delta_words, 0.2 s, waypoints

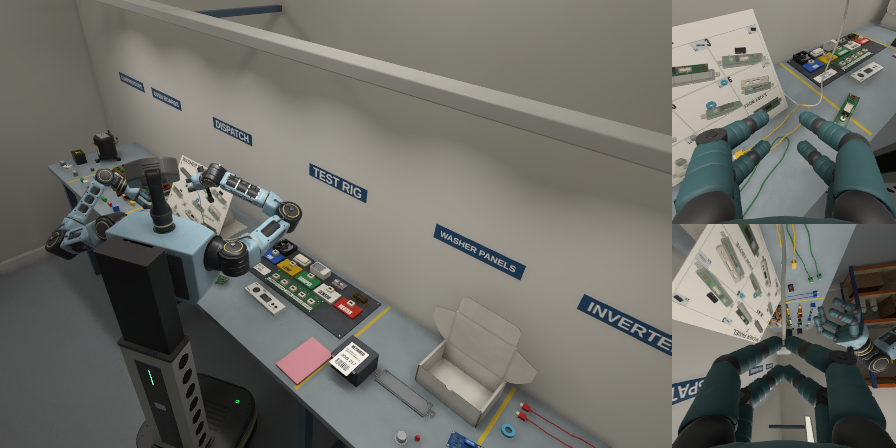R -528 867 1502, -56 55 62, -76 -5 -64, 1, tips 18 -9 129, 19 8 129, -19 4 130, -19 -5 130. L -711 979 1539, 82 56 14, 17 0 -99, 30, tips 19 23 131, 19 -23 131, -19 -23 131, -19 23 131. Base. Camera 1219, 3 57 82, 100 -5 0

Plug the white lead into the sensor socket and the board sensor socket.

R left 27 up 59 near 14 tipaway 3 ccw 13 close 1t500521488i500469478m500466474r500534474 L right 11 down 27 near 3 tipaway 1 cw 7 open 1t500499500i500500500m500500500r500500500 B500500500
